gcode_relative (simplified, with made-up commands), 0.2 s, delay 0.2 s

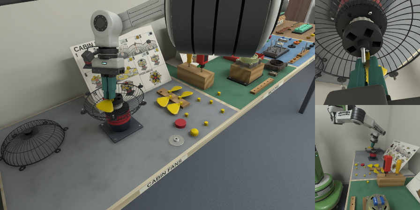R 734 5 171, -20 28 -94, -81 -59 0, 9. Base. Camera 175 215 531, 65 -48 -59, -63 -78 -7

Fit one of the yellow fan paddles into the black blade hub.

G91 G1 X0.1 Y0.0 Z-0.9 A0.0 B0.0 C0.0 S24.0
